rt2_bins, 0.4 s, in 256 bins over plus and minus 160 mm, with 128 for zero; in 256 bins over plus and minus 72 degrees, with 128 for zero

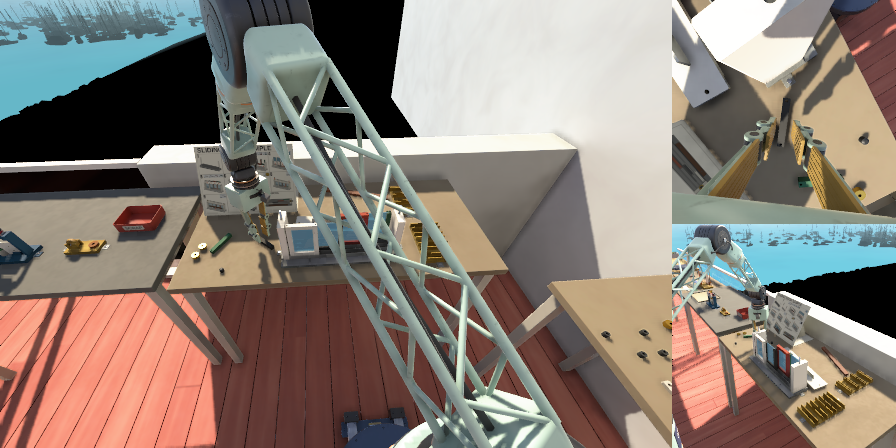R 785 453 59, -1 -1 -100, -76 65 0, 32. Base. Camera 62 205 782, 72 -5 -69, -7 -100 0

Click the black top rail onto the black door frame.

0 128 128 126 128 128 128 209 128 128 128
